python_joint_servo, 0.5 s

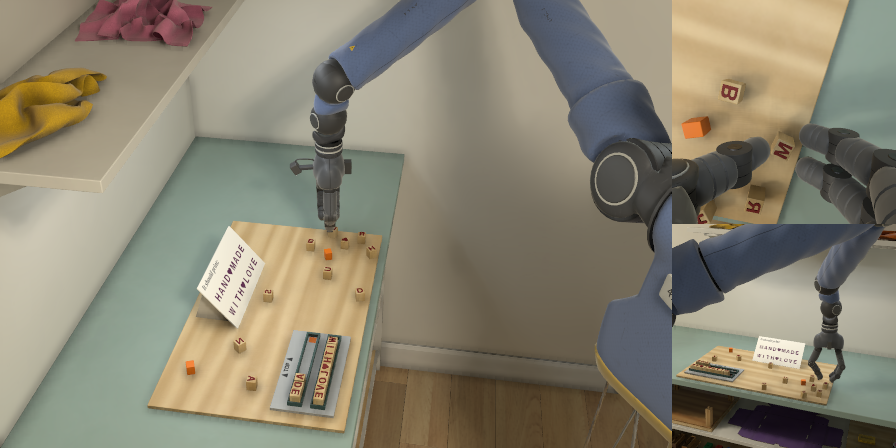R joints 18 119 -53 110 -53 14 -150, 354 -843 861, -2 -3 -100, -38 -93 3, 22, tips 0 -23 176, 15 22 178, -15 21 178. Torso joints 620. Base. Camera 1017 576 1920, -36 -74 -57, -90 43 1
arm.servo_j([0.318, 2.077, -0.920, 1.919, -0.923, 0.244, -2.627])
arm.gripper.move(0.022)
arm.move_thumb(0.000, -0.023, 0.176)
arm.move_index(0.015, 0.022, 0.178)
arm.move_middle(-0.015, 0.021, 0.178)
torso.move(0.620)
base.move(0.000, 0.000, 0.000)

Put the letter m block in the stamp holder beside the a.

arm.servo_j([0.313, 2.056, -0.940, 1.919, -0.903, 0.219, -2.623])
arm.gripper.move(0.017)
arm.move_thumb(0.000, -0.020, 0.176)
arm.move_index(0.015, 0.018, 0.178)
arm.move_middle(-0.015, 0.016, 0.178)
